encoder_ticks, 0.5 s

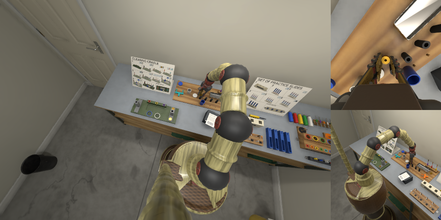R joints -3 49 31 65 0 35 44, 705 39 33, 0 0 -100, -65 -76 0, 25. Torso joints 409. Base. Camera 37 210 1016, 37 12 -92, 31 -95 0
2012,2600,2402,2786,2050,2448,2547,25,409,0,0,2048

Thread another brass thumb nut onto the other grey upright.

1981,2500,2409,2857,2046,2471,2430,17,409,0,0,2048
